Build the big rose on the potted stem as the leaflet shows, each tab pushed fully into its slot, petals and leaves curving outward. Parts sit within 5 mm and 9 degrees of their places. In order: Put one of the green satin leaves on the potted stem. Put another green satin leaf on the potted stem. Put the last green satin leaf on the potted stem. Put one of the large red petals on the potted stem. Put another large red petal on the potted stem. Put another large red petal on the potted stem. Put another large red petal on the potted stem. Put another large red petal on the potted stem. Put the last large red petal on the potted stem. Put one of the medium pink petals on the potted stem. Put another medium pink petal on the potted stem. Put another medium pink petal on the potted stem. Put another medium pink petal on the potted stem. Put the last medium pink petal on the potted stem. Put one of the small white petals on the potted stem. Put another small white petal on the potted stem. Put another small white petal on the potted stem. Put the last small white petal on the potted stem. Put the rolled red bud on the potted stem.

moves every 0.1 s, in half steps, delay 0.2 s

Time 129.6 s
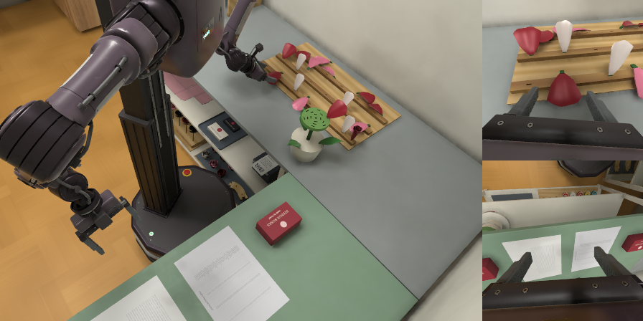C554 R440724346539591485571481568110e440600327 L554755555571558540545507411084e530650558

L512524503501494498500
L513528505
L510524506500498500500
L506518506
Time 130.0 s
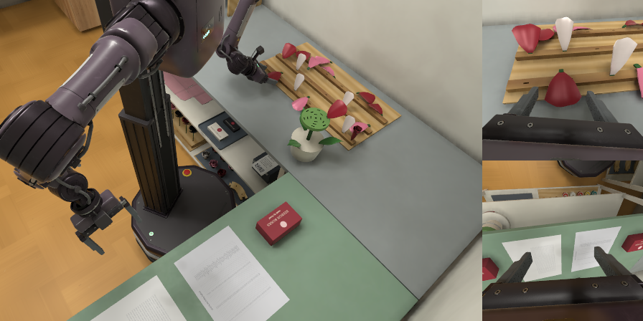C554 R440724346539591485571481568110e440600327 L556758555570557542547507412084e529652557

L504512505
L501506503
hold
L499500502
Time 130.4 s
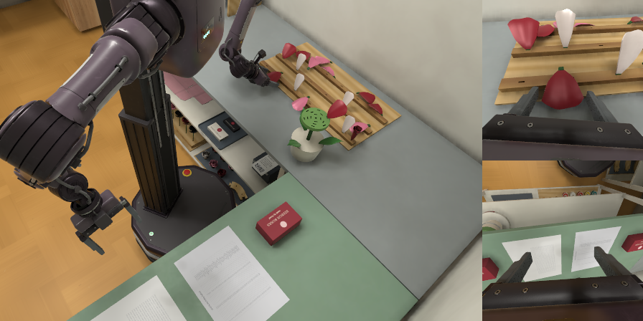C554 R440724346539591485571481568110e440600327 L558762556570557543548507412084e529653556

L499500502500500500460
L499500502500500500460
L499500502500500500460
L499500502500500500463
hold
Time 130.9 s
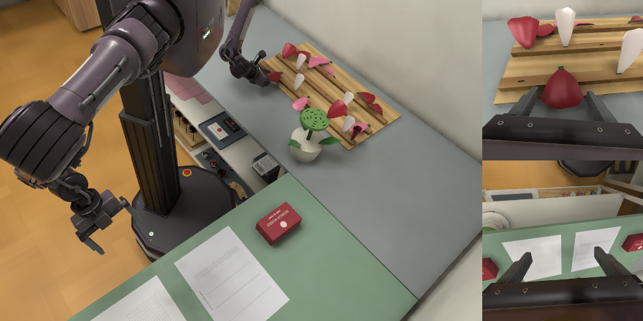C554 R440724346539591485571481568110e440600327 L558763556570557543548507413079e529653556

L500498500
L500492500
L500480500
L499470502
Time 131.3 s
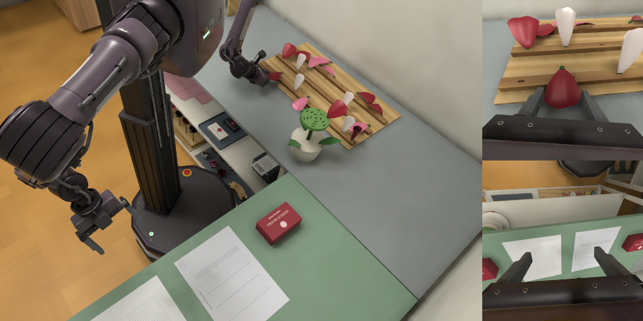C554 R440724346539591485571481568110e440600327 L558762556570557543548507413063e529653556

L499462502
L499468502
hold
hold
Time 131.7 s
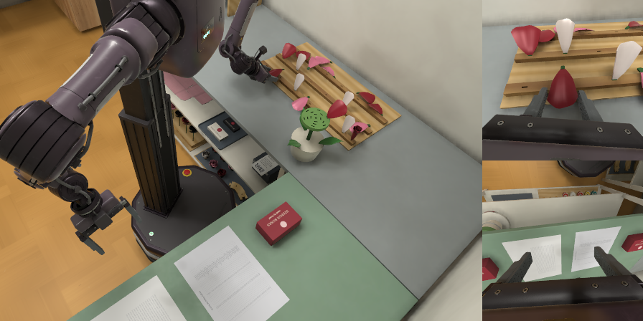C554 R440724346539591485571481568110e440600327 L558756556570557543548508413051e530649559

L497500501
hold
L498500499500500500495
L502484492497498498500
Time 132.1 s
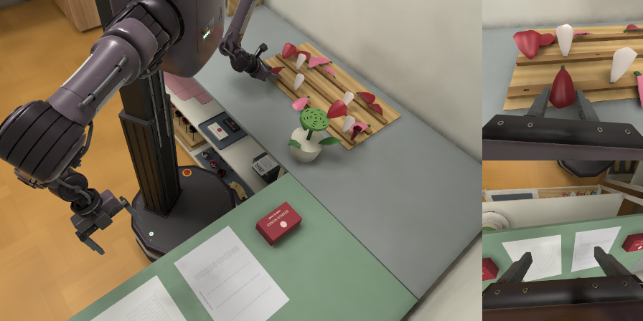C554 R440724346539591485571481568110e440600327 L558754556570557543548507413046e530648559

L509456477490492497500
L516434456483486497500
L524426435474480494500
L529426422467476492500
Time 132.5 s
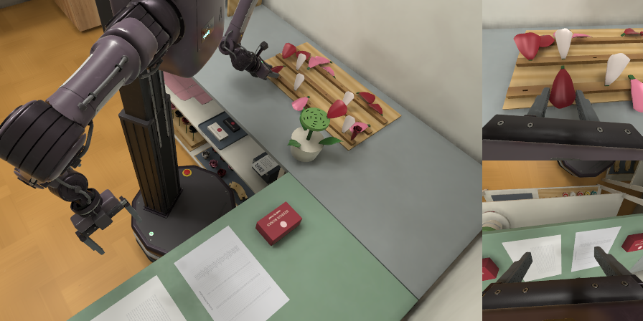C554 R440724346539591485571481568110e440600327 L558750554569558543550504414045e531646560

L533428415466474494500
L534434411465472496505
L533442412464472498500
L527452423468476500500
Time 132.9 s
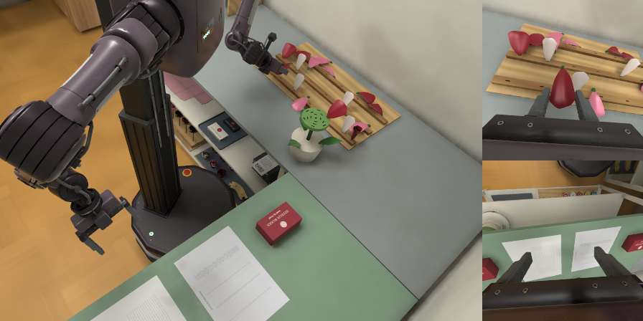C554 R440724346539591485571481568110e440600327 L564734537564566541564484425044e534638564

L517466447478484499500
L508478467486490501500e477488516
L507484472487492502500e461500519
L506484474488492500500e455516513
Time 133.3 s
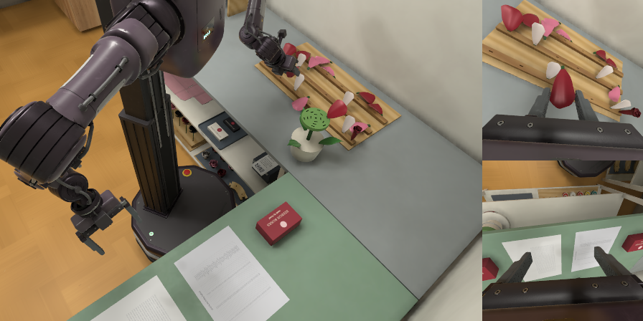C554 R440724346539591485571481568110e440600327 L570723520557574536576468443043e533633566

L507484472488490500500e458528505
L512482472488490500500
L515480462486488501500
L521472445477482503505
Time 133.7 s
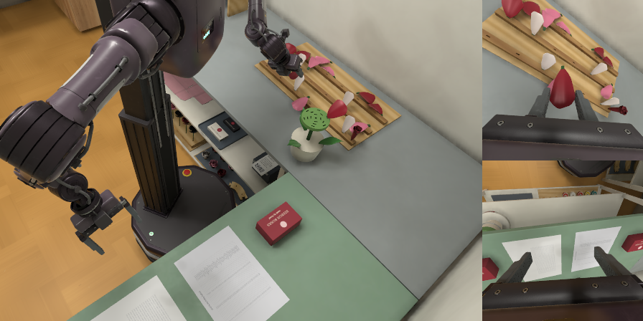C554 R440724346539591485571481568110e440600327 L572720514554578533580465452043e524636569

L527462430470476503500
L530458418466470506500
L536456403461468507500
L536458394458468513500
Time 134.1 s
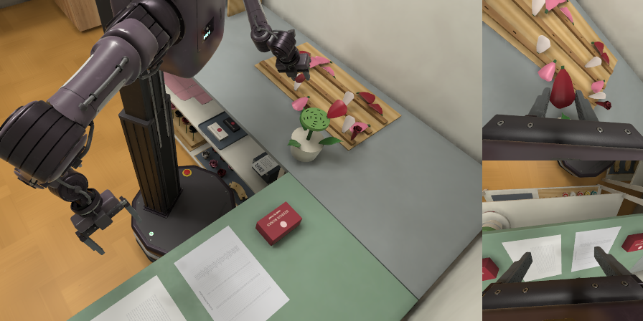C554 R440724346539591485571481568110e440600327 L576714502547584526587461470043e512652563

L536462391459466515500
L536466391459466515500
L536470391459466515500
L535478388459464518500
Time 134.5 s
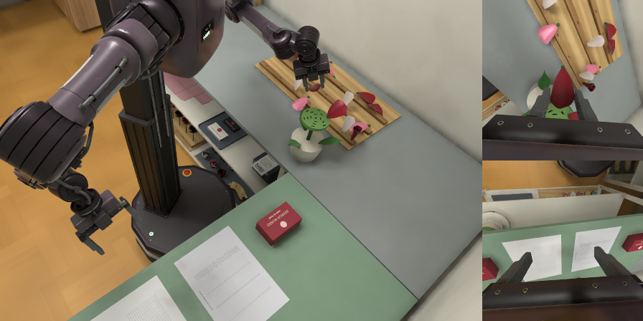C554 R440724346539591485571481568110e440600327 L583705478534594510594466505042e513673539

L536486391460466521500e529514367
L528502412467474518500e513506387
L518520441477482512500e494502415
L507518472488490505500e489502452
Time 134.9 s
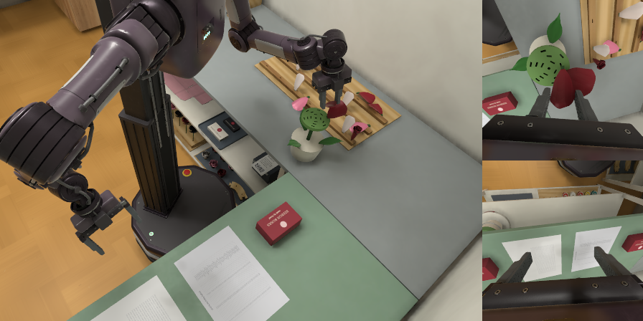C554 R440724346539591485571481568110e440600327 L592700453519597487592487538042e520680510

L501506494e496500484
Le501500498
L500498504500500500500
hold
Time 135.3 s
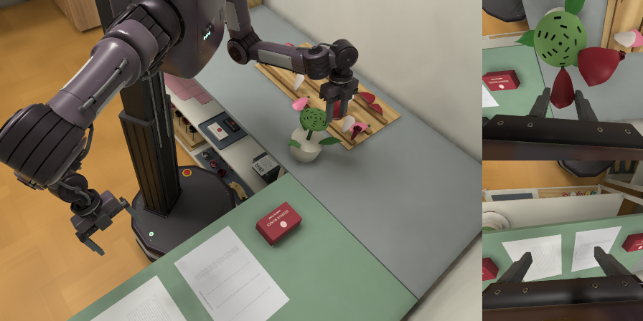C554 R440724346539591485571481568110e440600327 L594703444515596478588497547042e518680498

L499500502
L497506501
L496510502499504502500
L498514503
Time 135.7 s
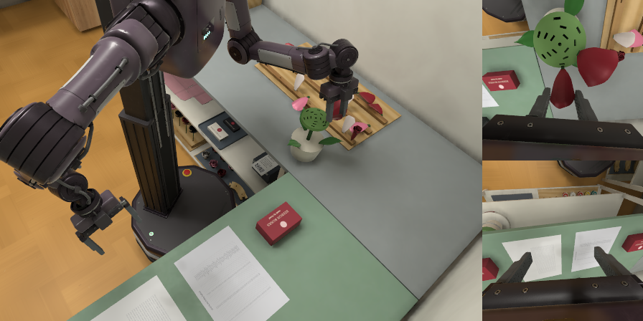C554 R440724346539591485571481568110e440600327 L594703444515596478588497547042e518680498

L499514502
L499510502
hold
L498498503
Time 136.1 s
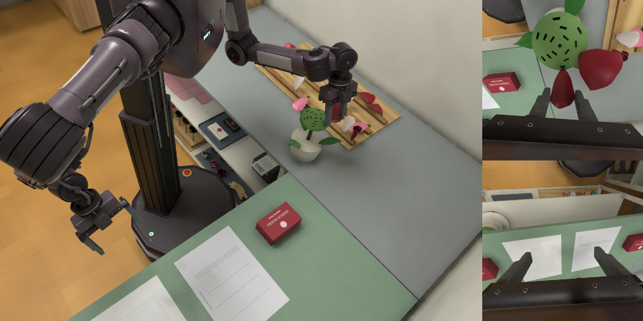C554 R440724346539591485571481568110e440600327 L594706444514596477589498545042e516680496

hold
hold
hold
L499504502
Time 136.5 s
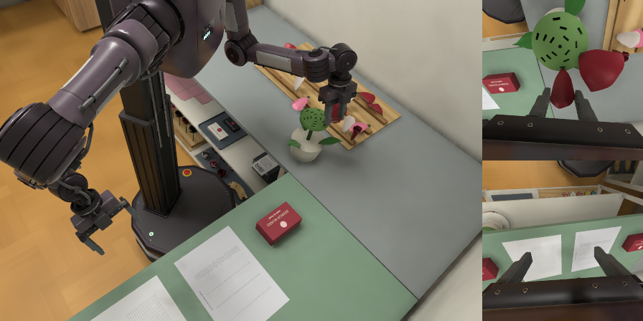C554 R440724346539591485571481568110e440600327 L594707444514596477589498545042e516681496

L499508502
L499510502
L500510504
L500506504
hold
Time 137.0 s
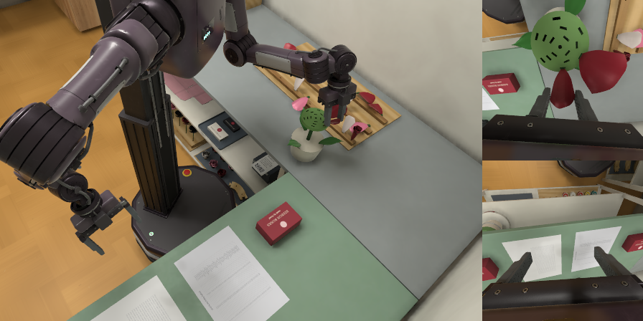C554 R440724346539591485571481568110e440600327 L594709444514596477589498545042e515681495

hold
L500502500509500501490
L500502496518500501540
hold
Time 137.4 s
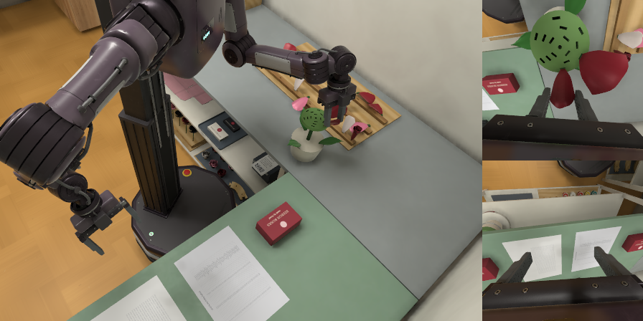C554 R440724346539591485571481568110e440600327 L594709444514596477589498545042e515681495

hold
L496498502500500500500
hold
hold
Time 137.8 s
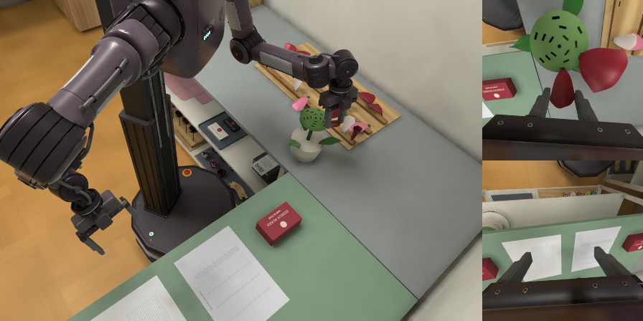C554 R440724346539591485571481568110e440600327 L594709443514598485589495545042e520680498

L499500502
hold
hold
hold
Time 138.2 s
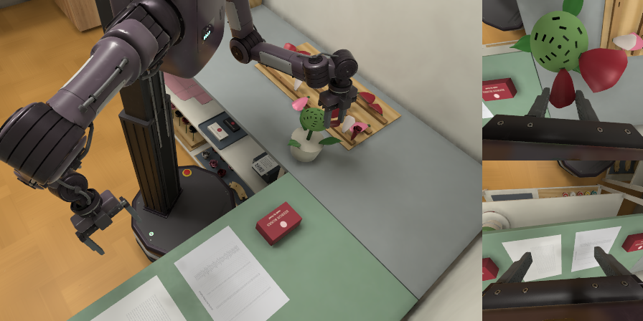C554 R440724346539591485571481568110e440600327 L594709443514598485589494545052e520680499

hold
hold
L498496503
L494478506
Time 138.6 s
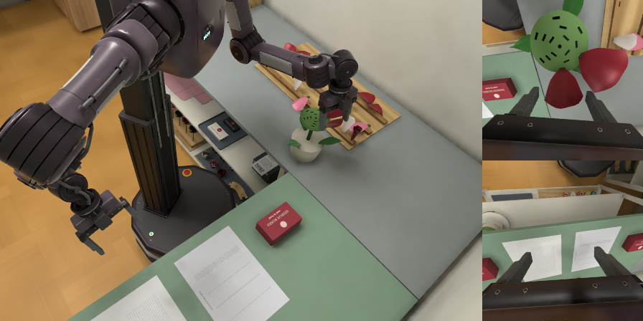C554 R440724346539591485571481568110e440600327 L594710443514598485589494545082e520680498

L494462515501500498460
L499466546515504490460
L504476581531510483460
L510490610538516478500
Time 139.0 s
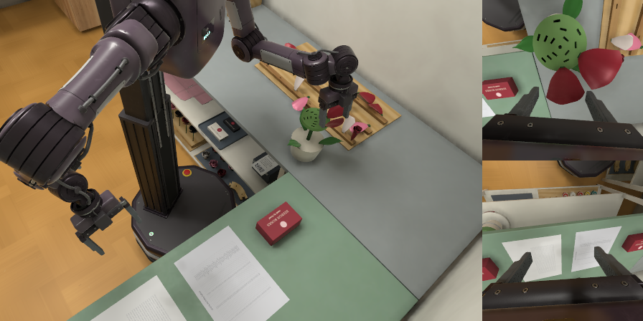C554 R440724346539591485571481568110e440600327 L593705444514598486589494545082e522679502

L512502625544520477500
L510510629544524477460
L510512626542528480466e494452610
L511512624540530484500
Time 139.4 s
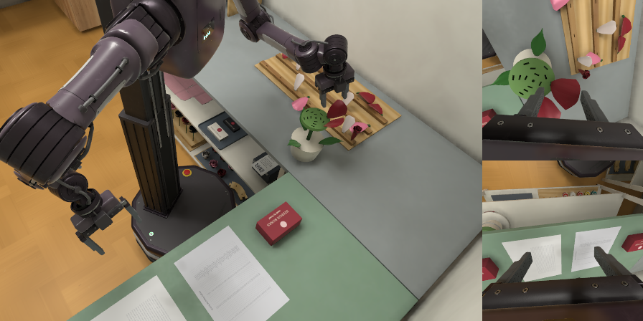C554 R440724346539591485571481568110e440600327 L596703466530595511590468529057e528674526

L512514623538530487500
L510516622534532490500
L509516619531534495500
L509518616529534498500
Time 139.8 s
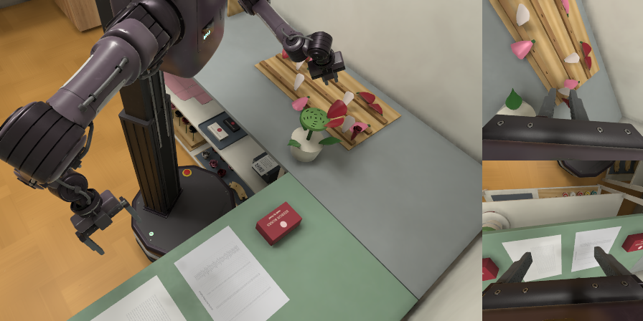C554 R440724346539591485571481568110e440600327 L599706494547583529588452496023e523663548

L510520617525532501500
L508520621523532504500
L506522621524532507500
L506524621519530511500
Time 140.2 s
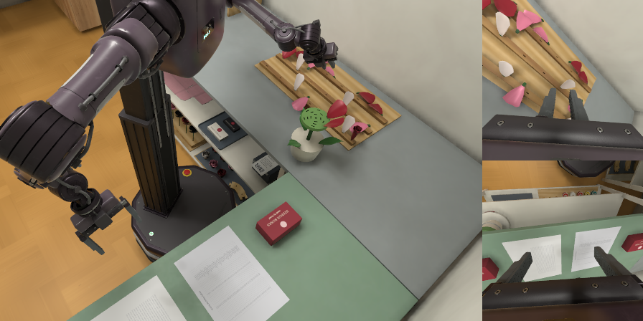C554 R440724346539591485571481568110e440600327 L602710519557575532581454464023e499665553

L506528621516528516500
L502530619514524520500
L501528617511522520500
L500528616508520521500e539508500
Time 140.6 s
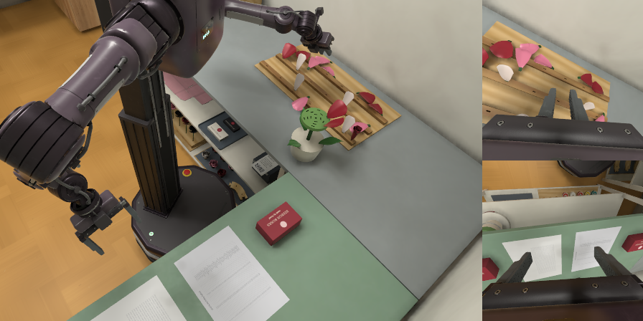C554 R440724346539591485571481568110e440600327 L604715546558576531573469439023e483670542

L500528616506516525500e555502513
L501528614504512525500e567490528
L501526617503510527500e573480538
L500526616503506527500e577470543
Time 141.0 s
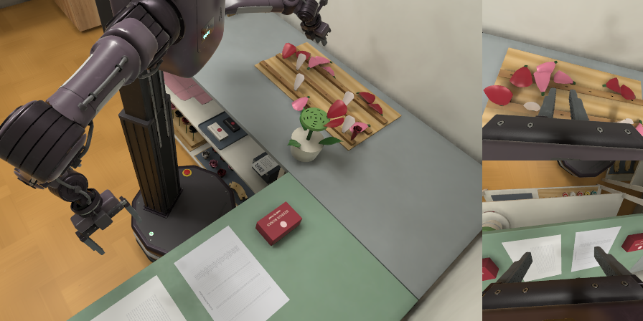C554 R440724346539591485571481568110e440600327 L605721572549582528566486426023e491672543

L501524609501502526500e579462544
L499520590500500521500e569462536
L497514565501498514500e553468524
L496506535500498507500
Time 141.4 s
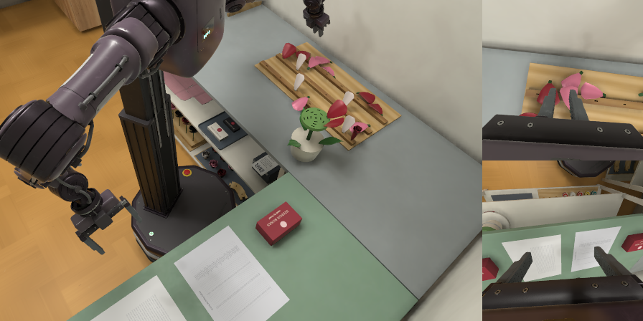C554 R440724346539591485571481568110e440600327 L606728597533590527563500423023e508665551

L496498511
L496498500
hold
hold
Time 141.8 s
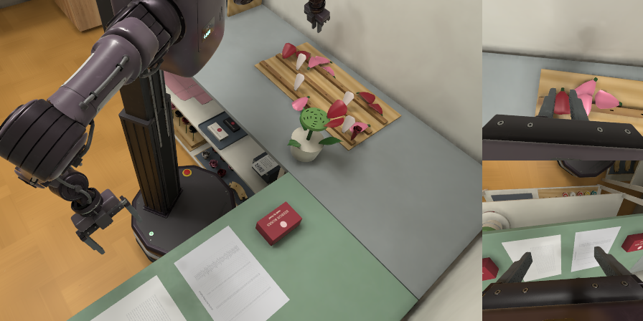C554 R440724346539591485571481568110e440600327 L606730606526593527564505423023e516661555

hold
L498500499
L497498498
L497498498
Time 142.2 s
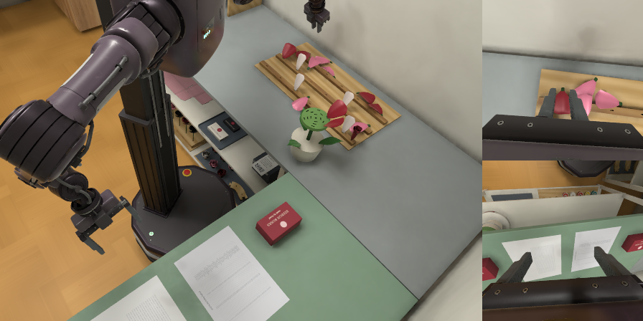C554 R440724346539591485571481568110e440600327 L606730606526592528564505423023e516661555

hold
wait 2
R498504499 L498502499
R498514499e500514500 L497512501e501516498
R497530501e502530501 L497528501e501532498
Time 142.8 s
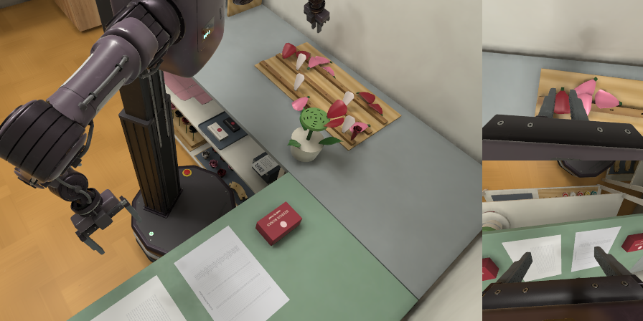C554 R440724346539591485571481568110e440600327 L606730606527592528564505423023e515661554

R497542501e497542501 L498542499e502538501
R498548499e495546501 L498548499e502538501
R498544499e497542501 L497542501e502538501
R497538501e500538500 L497536501e500540500
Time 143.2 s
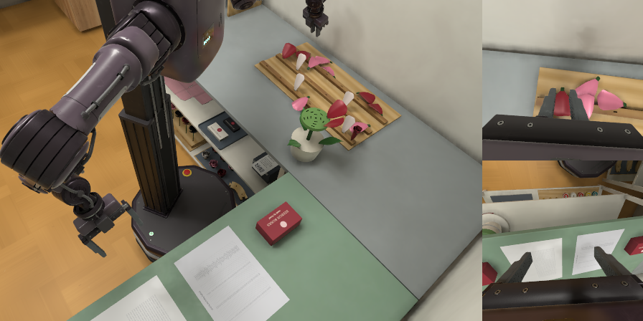C554 R440730346539591485571481568110e439606327 L606736606526592528564505423023e515667554

R497538501e502538501 L497534501e500540500
R497538501e500540500 L497538501e500540500
R497538501e500538500 L498538499e502540501
R498538499e503540499 L498536499e502540501
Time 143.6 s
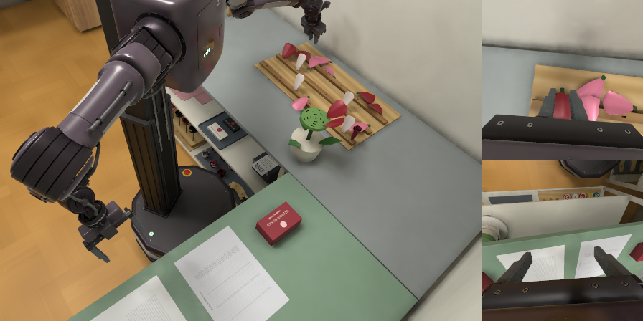C554 R440740346539591485571481568110e439615327 L606746606527592528564505423023e515675554

R498532499e505536499 L497530501e500540500
R497518501e507522500 L497516501e500532500
hold
hold
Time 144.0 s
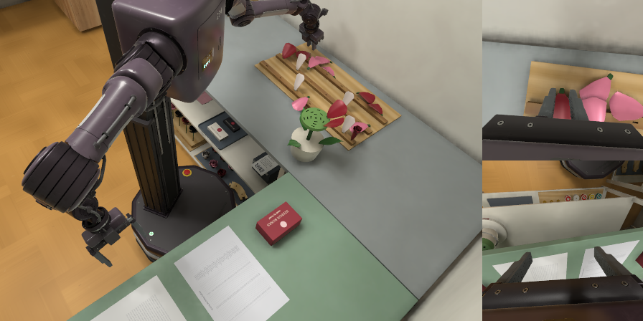C554 R440748346539591485571481568110e439624327 L606754606526592528564505423023e515684554

hold
hold
hold
L500500500
